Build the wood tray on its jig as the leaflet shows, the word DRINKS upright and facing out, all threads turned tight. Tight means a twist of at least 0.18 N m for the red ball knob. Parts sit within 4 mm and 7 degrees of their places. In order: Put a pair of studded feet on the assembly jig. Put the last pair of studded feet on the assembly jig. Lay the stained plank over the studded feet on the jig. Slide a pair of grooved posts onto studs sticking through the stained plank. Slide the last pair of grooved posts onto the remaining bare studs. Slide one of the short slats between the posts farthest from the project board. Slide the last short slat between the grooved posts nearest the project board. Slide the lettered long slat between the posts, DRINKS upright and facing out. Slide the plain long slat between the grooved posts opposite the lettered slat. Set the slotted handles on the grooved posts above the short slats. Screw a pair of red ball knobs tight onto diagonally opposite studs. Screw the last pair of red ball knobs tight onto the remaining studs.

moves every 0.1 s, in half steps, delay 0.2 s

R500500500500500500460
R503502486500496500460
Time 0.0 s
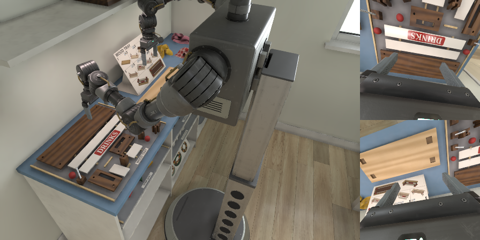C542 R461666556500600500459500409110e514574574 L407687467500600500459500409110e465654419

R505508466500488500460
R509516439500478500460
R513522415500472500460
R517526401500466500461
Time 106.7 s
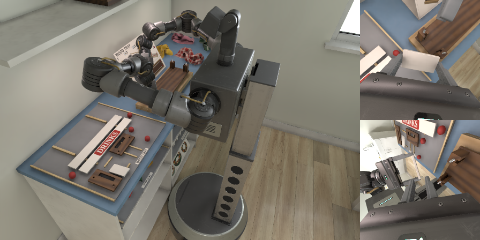C542 R457683533512558419493581558026e514628607 L458695515490585552598498521085e430614432

R500500500 L503494510
hold
hold
hold
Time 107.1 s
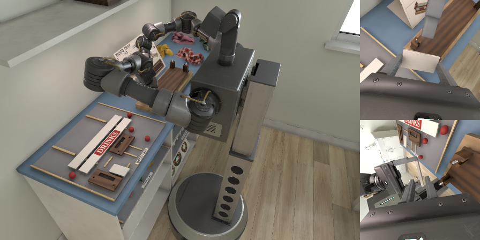C542 R457683532512557419492582557026e513629607 L459692520492582557599501513085e430615434

L500500500
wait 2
R503508486502500500500
R504518472
R507522466502500500500
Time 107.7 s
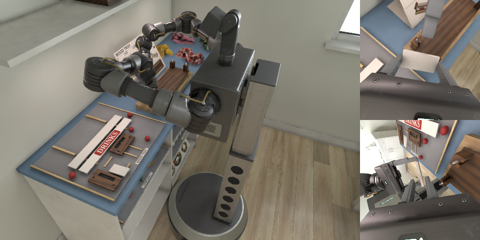C542 R457683532512557419492582557026e513630607 L459692520492582557599501514085e430615434

R507522468502502500500
R505520468
R505520470e492508497
R504518474e492506495
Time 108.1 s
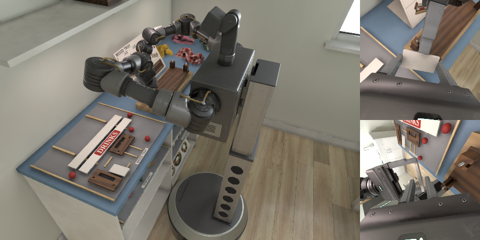C542 R458688525511559420492581558026e512633606 L459692520492582557599501514085e430615434

R504516478
R501510486
R501504494
hold
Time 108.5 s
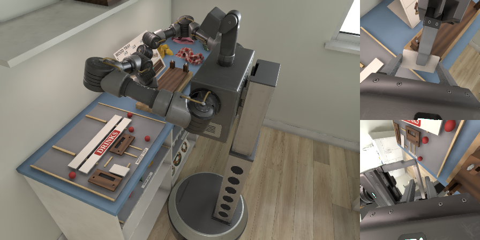C542 R459691520511559420492581558026e510635605 L459692520492582557599501514085e430615433

R502500500500500500474
hold
hold
hold
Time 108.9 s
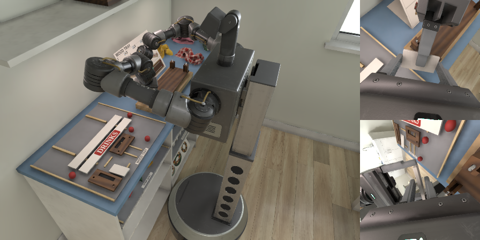C542 R459692520511558420492581558024e510635605 L459692520492582557599501514085e430615433

hold
hold
R500500500502500500500 L500500500498500500515
hold
hold
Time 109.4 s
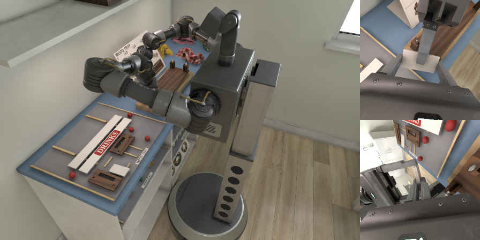C542 R459692520511558419492581558007e510635605 L459692520492582557599500513085e430616433

hold
hold
hold
L501488492
L504470478
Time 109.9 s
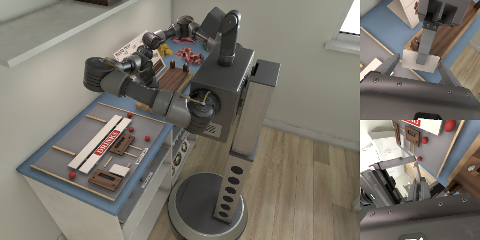C542 R459692520511559420492581558007e510635605 L459692520492582557599500513100e430615433

L505450460500500500497e505450462
L505434440498502500500e507436440
R505500508 L497452419494506499500e503452422
R513500529502504500500 L484494402486512499500
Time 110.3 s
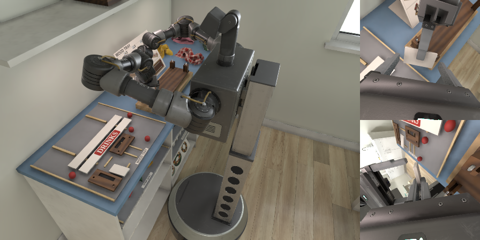C542 R459692520511559420492581558007e510635605 L459688517492582557599500513100e431610429

R521500558504508500500 L475528393480516498500
R531502583506510499500 L471540393478518498500
R540502598508512499500 L473542393478518498500
R543502602508512499500 L473544391480518498500e502522414
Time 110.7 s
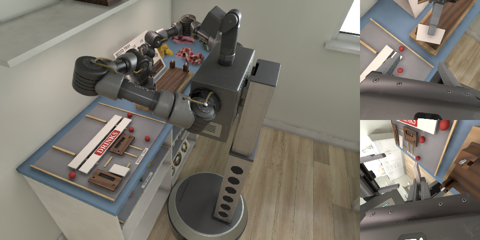C542 R461692526508560421494580560007e515634608 L457683497496586550600501506097e430605412

R543502602510512499500 L474544389480518498500
R541502602510512497500 L472542389480518498500
R541502602508512497500 L471542393478516498500
R541502604508512499500 L469542393478516500500
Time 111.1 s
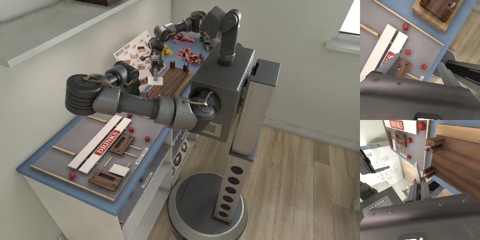C542 R470692547502564424500576564007e531631617 L451692475503593537600500493097e430610393

R541502604508512499500 L471540393478518500500
R541502602510512499500 L471540391478518498500e517512445
R541502602510512497500 L470542389478518498500
R541502604508512497500e544480506 L469540391480516500500
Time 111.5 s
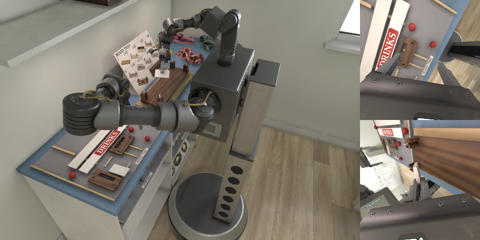C542 R478693568495569427507573568007e546629621 L445701452508597523598497481097e432616378

R541502604508512497500 L471540393480516500500
R541502604510512499500 L469540393480518500500
R541502604510512499500 L476540410480516498500
R541502604510512499500 L483542442484512499500
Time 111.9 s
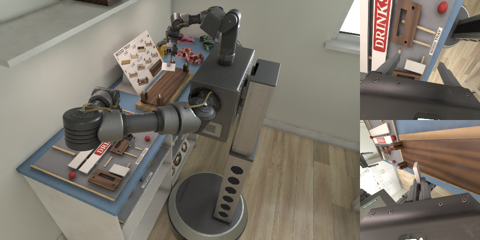C542 R487693590490573432514568571007e556626623 L439709429510599508595492469097e436619367

R541502606510512497500 L490534471488508501500
R541504606508512497500 L495518490
R539504604508512497500
R539508600510512499500
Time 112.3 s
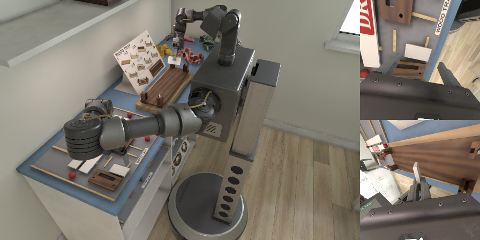C542 R495693611484577438521564574007e560624623 L436717416512599496592487462097e437624364

R531518581510512499500
R518534548508510499500
R504536520506506499500
R501520508
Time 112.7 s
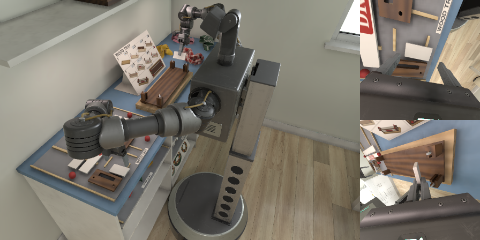C542 R503695630480580444528560575007e557623622 L436718415511599495591488462097e436624365

R500504502
hold
hold
hold
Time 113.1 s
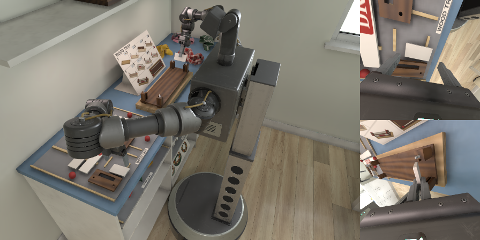C542 R504700634479582447531557576007e557625623 L436718416511599495591488462097e436624365

hold
hold
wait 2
R500506500503500508500
R498514502507500517500
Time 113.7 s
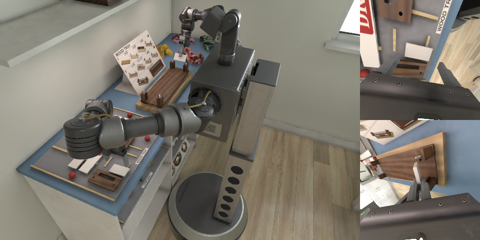C542 R504700634479582447531557576007e557625623 L436718416511599495591488462097e436624365

R500516502505502514500
R500514502
R498510502 L500500500
R500506500
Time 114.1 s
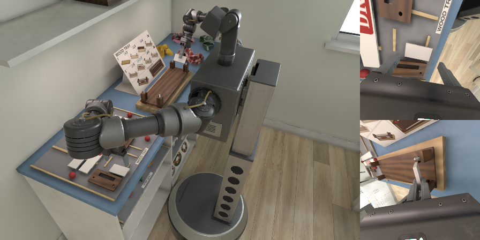C542 R504703634472582449527557577007e565628624 L436718416511599495591488462097e436624365

R504504498
R506502499498500498500
R504504498497500494500
R500506500497500490500
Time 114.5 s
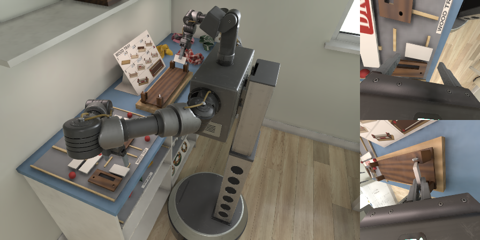C542 R504704634472582449527557577007e566629624 L435718416511599495591488462097e436624365

R496506500497500490500
R496504502499498490500
R498502500511498489500
R498498498523500488500
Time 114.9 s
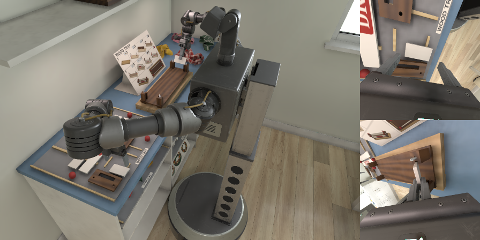C542 R504705634477582447531558576007e560628624 L435718416511599495591488462097e436624365

R498498496531502489500e534478499
R498498496531500489500
R499500494531500487500
R497502494531500487500
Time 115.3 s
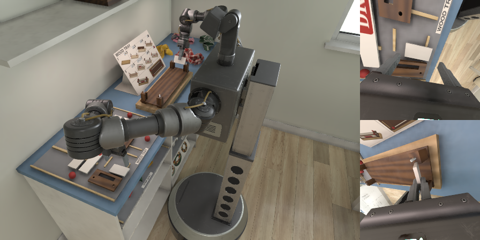C542 R504705634483590459534544583007e562625623 L436718416511599495591488462097e436624365

R496504496531500487500
R496506496531500489500
R499506494531500487500
R499506494529500488500
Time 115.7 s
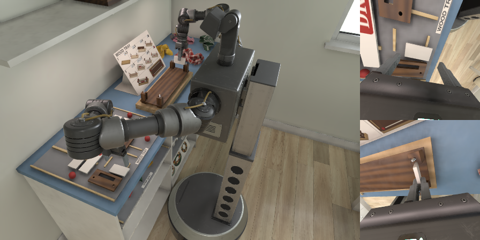C542 R503705632493598483537518591007e563622623 L436718415511599495591488462097e436624365

R496506496517500491500
R498508498506500497500
R500508500
R502504500
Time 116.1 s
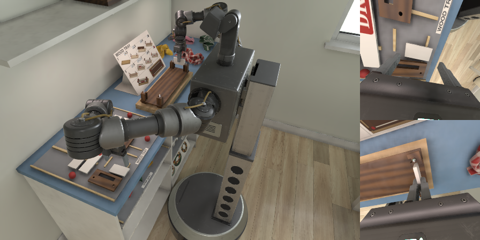C542 R502707631500600500538500593007e560621622 L436718416511599495591488462097e436624365

hold
hold
hold
hold
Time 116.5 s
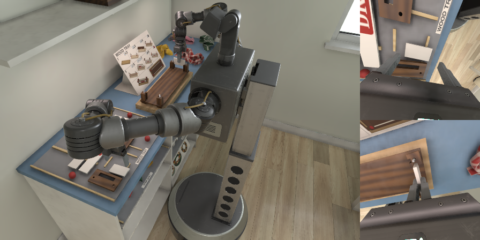C542 R503708631500600500538500593007e560621622 L436718416511599495591488462097e436624365

R500514500
R500528498
R500532498
R498528500
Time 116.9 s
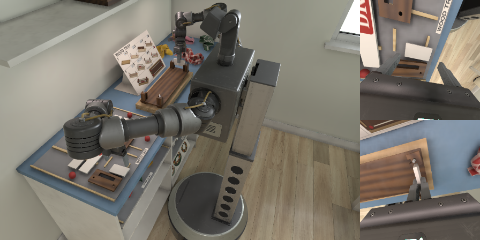C542 R503709631500600500538500593007e560621622 L436718416511599495592488462097e436624365

R500524500
R500518500
hold
R500502500500500500513
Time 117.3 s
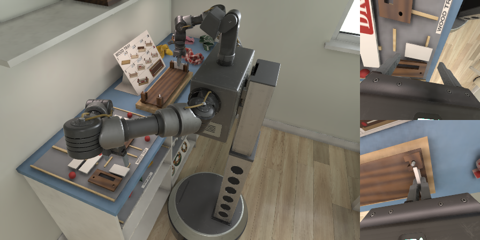C542 R502715631500600500538500593007e558624623 L436718416511599495591488462097e436624365

hold
hold
hold
hold
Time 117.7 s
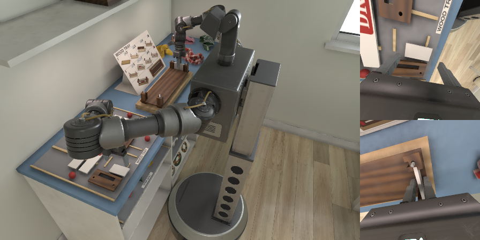C542 R502716631500600500538500593020e558625623 L436718416511599495591488462097e436624365

hold
R500482498 L502520500
R500460498 L502542500500498498500e491520507
R500438500 L500556498e491530509
R500430500 L498558498e491532509
R500438498 L502550498e493530507
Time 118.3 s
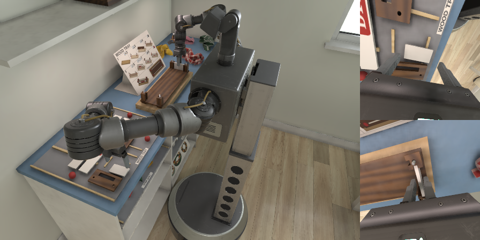C542 R502712631500600500538500593020e559623623 L436722416512599495592487462097e435626366

R498450500 L502534500
R502476500 L500518500
hold
R500500500
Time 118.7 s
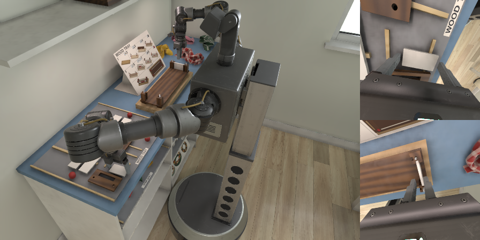C542 R502701631500600500538500593020e561618622 L436731415512599495592487462097e434632367

L500500500500500500460
L500500500500500500460
L500500500500500500460
hold
